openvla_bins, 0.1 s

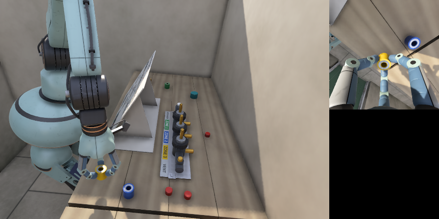R -182 174 550, -8 84 53, 28 53 -80, 26, tips 0 -22 146, 19 10 146, -18 11 146. Base. Camera 521, 8 -84 -53

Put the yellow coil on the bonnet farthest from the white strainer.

137 113 124 129 116 120 20 128 130 127 127 127 126 130 127 126 128 128 128
